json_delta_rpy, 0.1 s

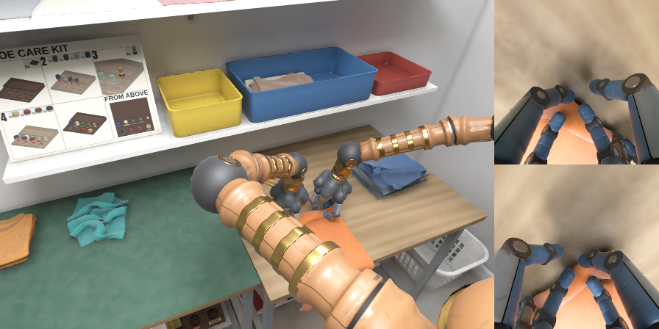R 774 -53 30, 18 9 -98, -98 0 -18, 58, tips 0 -40 179, 17 0 179, -1 37 178, -18 0 179. L 780 94 33, 18 -9 -98, 98 0 18, 60, tips 0 40 179, 17 0 179, 0 -40 179, -17 0 179. Base. Camera 79 498 920, 73 -26 -64, -33 -94 1

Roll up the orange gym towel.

{"right": {"position": {"x": 8.1, "y": 0.0, "z": -0.1}, "grip": 0.31}, "left": {"position": {"x": 6.9, "y": 0.9, "z": -0.2}}}
